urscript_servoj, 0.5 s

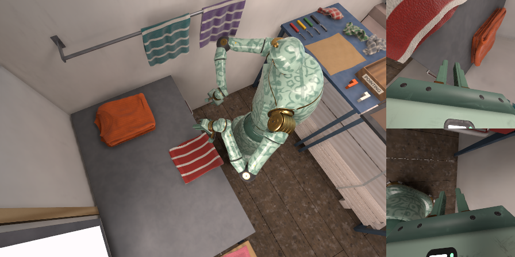R joints 99 10 -120 108 91 -92 86, 437 -59 750, 26 -19 -95, 70 -64 32, 24. L joints 37 49 -40 134 46 -90 -14, 520 208 870, 75 -13 -65, 64 -11 76, 16. Torso joints 241. Base. Camera 491 664 1996, 4 -37 -93, -99 -12 1
servoj([1.7282, 0.1793, -2.0930, 1.8849, 1.5819, -1.5988, 1.4933]) # right
rq_move(199) # right
servoj([0.6436, 0.8609, -0.7049, 2.3302, 0.8061, -1.5724, -0.2457]) # left
rq_move(219) # left
set_torso([0.241])
set_base([0.000, 0.000, 0.0000])

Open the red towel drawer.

servoj([1.7137, 0.1848, -2.1748, 1.9343, 1.3138, -1.6183, 1.3366]) # right
rq_move(186) # right
servoj([0.6432, 0.8608, -0.7050, 2.3297, 0.8054, -1.5715, -0.2461]) # left
